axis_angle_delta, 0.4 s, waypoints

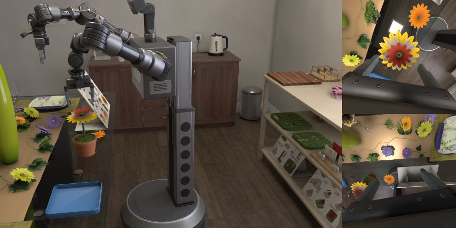R 621 -160 434, 0 0 -100, 0 -100 0, 110. L 451 187 285, 0 0 -100, -99 -11 0, 106. Base. Camera 460 1817 833, -26 -89 -37, -96 28 -1

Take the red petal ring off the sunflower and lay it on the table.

right position: 0.0 0.0 0.0
left position: 0.0 -0.1 -4.9
base: 0.0 0.0 0.0
